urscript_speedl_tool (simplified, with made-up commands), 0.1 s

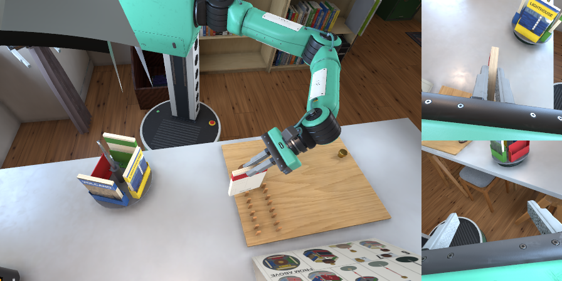R -622 532 775, 68 51 -52, -62 4 -78, 110. L 123 544 306, -75 61 -25, -32 -1 95, 12. Base. Camera 790, 3 80 59, 100 -3 0

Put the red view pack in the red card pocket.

right: speedl(in_tool([0.000, 0.000, 0.000, 0.00, 0.00, 0.00]), a=5)
right: rq_move(0)
left: speedl(in_tool([0.211, 0.116, 0.101, 0.35, -0.05, -0.32]), a=5)
left: rq_move(254)
set_base([0.000, 0.000, 0.00])
